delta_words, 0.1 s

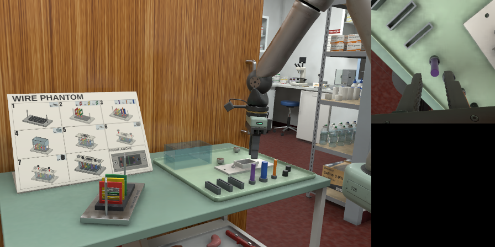R 223 276 968, 0 100 0, 4 0 100, 30. Base. Camera 1242, 1 19 98, 100 -4 0

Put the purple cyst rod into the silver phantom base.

R right 3 down 8 away 1 tipaway 0
